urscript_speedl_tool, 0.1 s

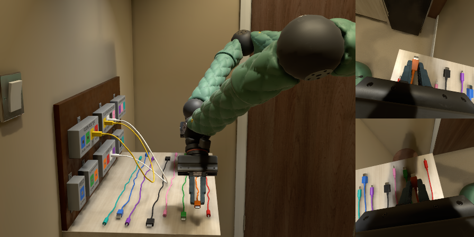R 66 429 1554, 1 80 60, 100 0 -3, 16. L 52 429 995, -2 80 -60, -100 0 4, 16. Base. Camera 1300, 0 20 98, 100 0 0

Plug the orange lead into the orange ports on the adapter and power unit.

speedl(in_tool([0.059, -0.014, -0.189, 0.20, -0.02, -0.24]), a=5) # right
rq_move(255) # right
speedl(in_tool([0.091, 0.012, -0.162, -0.22, -0.01, 0.27]), a=5) # left
rq_move(255) # left
set_base([0.000, 0.000, 0.00])
